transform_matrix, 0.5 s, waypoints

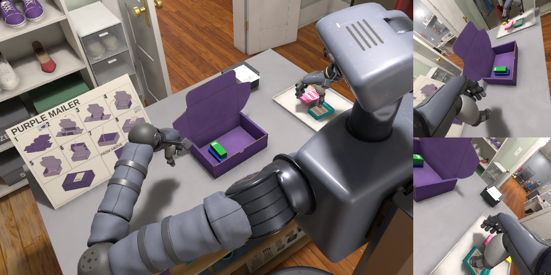R 495 -317 96, 0 0 -100, 95 31 0, 70, tips 15 4 125, 21 90 125, 4 89 125, -13 90 122, -27 91 109. L 464 243 174, 0 0 -100, -71 70 0, 29, tips 15 -25 125, 21 -69 125, 4 -68 125, -12 -69 122, -28 -71 110. Base. Camera -218 448 988, 62 -29 -73, -50 -86 -8
right matrix: -0.308 0.951 0.003 0.495 0.951 0.308 0.004 -0.317 0.003 0.004 -1.000 0.096; gripper: 0.070; thumb: 0.015 0.004 0.125; index: 0.021 0.090 0.125; middle: 0.004 0.089 0.125; ring: -0.013 0.090 0.122; little: -0.027 0.091 0.109
left matrix: -0.704 -0.710 -0.002 0.464 -0.710 0.704 0.001 0.243 0.001 0.002 -1.000 0.174; gripper: 0.029; thumb: 0.015 -0.025 0.125; index: 0.021 -0.069 0.125; middle: 0.004 -0.068 0.125; ring: -0.012 -0.069 0.122; little: -0.028 -0.071 0.110
base: 0.000 0.000 0.000

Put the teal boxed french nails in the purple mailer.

right matrix: 0.059 0.998 0.002 0.484 0.998 -0.059 0.001 -0.375 0.001 0.002 -1.000 0.069
left matrix: -0.704 -0.710 -0.001 0.464 -0.710 0.704 0.001 0.243 0.000 0.002 -1.000 0.174
